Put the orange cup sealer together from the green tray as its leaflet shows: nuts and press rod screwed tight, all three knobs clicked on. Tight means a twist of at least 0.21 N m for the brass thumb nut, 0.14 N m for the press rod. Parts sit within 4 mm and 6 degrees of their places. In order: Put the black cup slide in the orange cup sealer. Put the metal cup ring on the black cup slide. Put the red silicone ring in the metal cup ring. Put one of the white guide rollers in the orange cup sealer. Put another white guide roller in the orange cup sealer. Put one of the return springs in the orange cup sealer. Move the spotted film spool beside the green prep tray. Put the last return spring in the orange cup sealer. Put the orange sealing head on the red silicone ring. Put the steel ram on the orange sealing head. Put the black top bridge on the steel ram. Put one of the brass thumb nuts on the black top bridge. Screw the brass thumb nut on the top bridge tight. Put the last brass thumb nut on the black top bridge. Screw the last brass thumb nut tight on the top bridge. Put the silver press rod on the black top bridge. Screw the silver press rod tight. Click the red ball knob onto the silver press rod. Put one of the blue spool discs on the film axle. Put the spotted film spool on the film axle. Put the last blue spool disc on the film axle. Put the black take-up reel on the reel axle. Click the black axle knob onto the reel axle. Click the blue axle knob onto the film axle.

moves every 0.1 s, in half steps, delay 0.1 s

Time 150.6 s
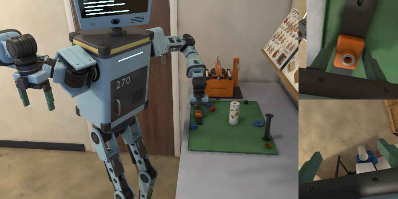C525 R395598462500600500591500458110e338558513 L565704623501600500599499485058e551605684

hold
hold
hold
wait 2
L500482500
L501462502
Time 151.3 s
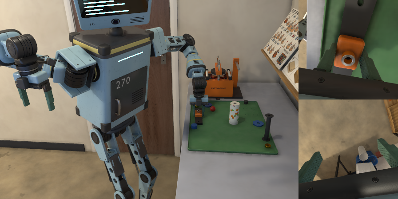C525 R395598462500600500591500458110e338558513 L565704623501600500599499485044e551605684

L504434503
L504410507
L507398514
L512398523
L519402533500502500500e464406517
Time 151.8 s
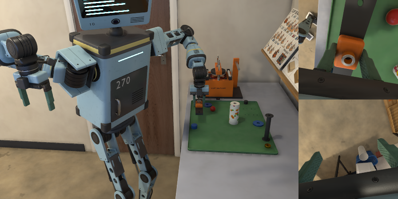C525 R395598462500600500591500458110e338558513 L566686625501600500599499485044e549588687

L526408545
L531416558
L535426567
L540434572
L543438577
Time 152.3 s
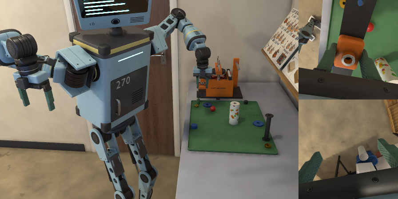C525 R395598462500600500591500458110e338558513 L573662638501600500599499484044e537563691

L544440579
L544442579
L545444581502502499500
L543448581
L544450583
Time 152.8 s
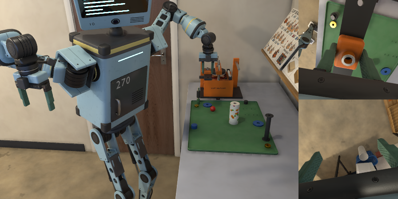C525 R395598462500600500591500458110e338558513 L586645662501600500599499484044e524554693

L546452584
L546454584
L546456584
L547458586
L547460586
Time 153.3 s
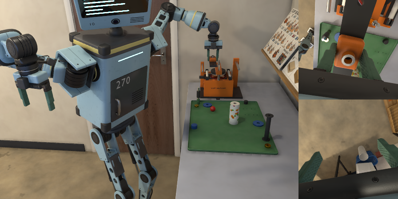C525 R395598462500600500591500458110e338558513 L597633683501600500599499483044e524556695

L547462586502502499500
L547466586
L543480577
L534498561
L524526542
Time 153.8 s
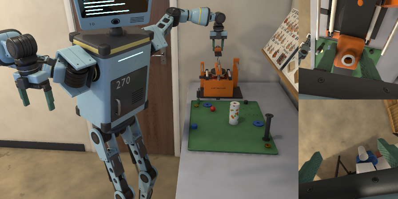C525 R395598462500600500591500458110e338558513 L611625707501600500598499482044e536567693

L512548523
L505548509
L501534502
L500516500
hold
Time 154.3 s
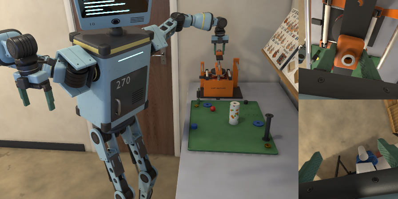C525 R395598462500600500591500458110e338558513 L613635712501600501598499483044e538572693

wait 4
L499496498
hold
L497496499
hold
hold
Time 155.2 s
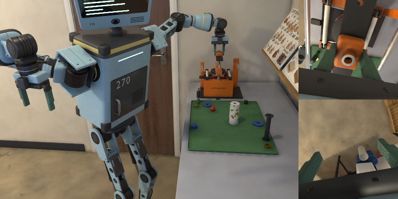C525 R395598462500600500591500458110e338558513 L613635712501600501598499483044e538572693

hold
L499498498
L499500498500498500500
L498504501
L498506501
L500506500
L501506497
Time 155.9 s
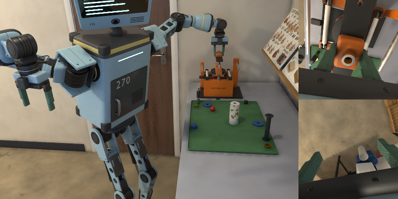C525 R395598462500600500591500458110e338558513 L613637712501600501599499484044e538572693

L499508498
L499508498
L500506500
L500506500
L500506500
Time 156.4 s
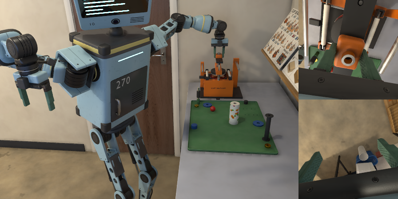C525 R395598462500600500591500458110e338558513 L613640712501600501599499484044e539573693

L499508498
L500508500
L500506500
L498506501
L498506501
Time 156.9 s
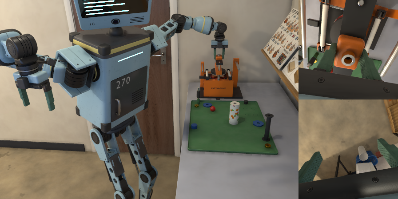C525 R395598462500600500591500458110e338558513 L613643712501600501599499483044e539574693

hold
L500498500
hold
hold
L499500498500500500510
hold
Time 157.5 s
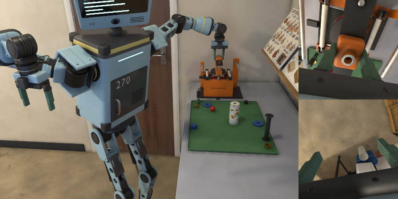C525 R395598462500600500591500458110e338558513 L613644712501600501599499483046e539574693

hold
hold
L500498500
L500484500
L500468500
L500450500
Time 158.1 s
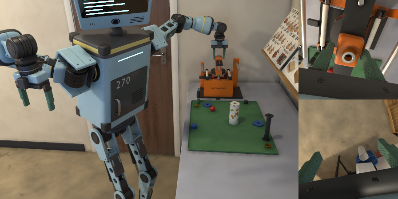C525 R395598462500600500591500458110e338558513 L613641712501600501599499483054e539574693

L499436498500496500484e495474496
L499422494500486500500e494466492
L500420487500478500500
L499440476500474500500
L498466462500474500500
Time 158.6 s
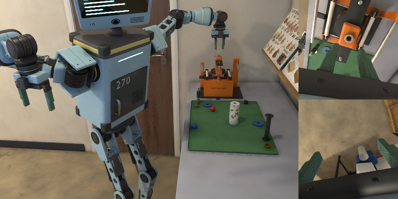C525 R395598462500600500591500458110e338558513 L613621709501600501600499498038e537565692

L500496448498470501500
L499520437498468501500
L499534433500466500500
L499540433500464500500
L498546436498464501500
